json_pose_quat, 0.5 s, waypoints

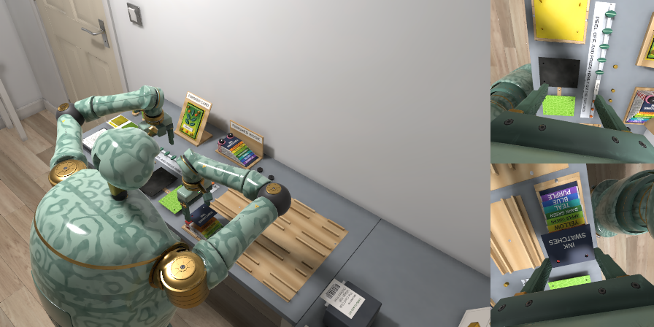R 385 35 82, 0 -2 -100, -100 0 0, 80. L 463 307 161, 1 0 -100, 99 -16 1, 88. Base. Camera -183 -674 1096, 56 49 -67, 66 -75 0
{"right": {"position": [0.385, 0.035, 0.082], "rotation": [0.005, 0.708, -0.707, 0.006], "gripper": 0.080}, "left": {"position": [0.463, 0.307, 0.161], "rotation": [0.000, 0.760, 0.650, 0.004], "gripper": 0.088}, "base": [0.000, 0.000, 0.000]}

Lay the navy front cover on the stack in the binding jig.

{"right": {"position": [0.385, 0.041, 0.080], "rotation": [0.003, 0.708, -0.706, 0.005], "gripper": 0.075}, "left": {"position": [0.463, 0.306, 0.161]}}
